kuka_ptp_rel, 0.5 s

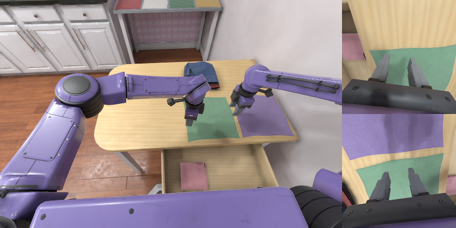R joints 123 59 38 105 -57 -76 -34, 484 -331 866, -1 1 -100, -100 -1 1, 41. L joints 93 -2 76 80 68 91 129, 439 -107 868, -1 0 -100, 97 -24 -1, 42. Torso joints 731. Base. Head -3 58. Camera 119 -4 1432, 53 -3 -85, -5 -100 0

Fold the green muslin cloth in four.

R: PTP_REL {A1 -4.42, A2 -1.67, A3 -0.47, A4 -2.09, A5 -2.78, A6 5.12, A7 -2.23}
L: PTP_REL {A1 -4.37, A2 -3.23, A3 -1.00, A4 -9.03, A5 -1.37, A6 -1.56, A7 6.81}
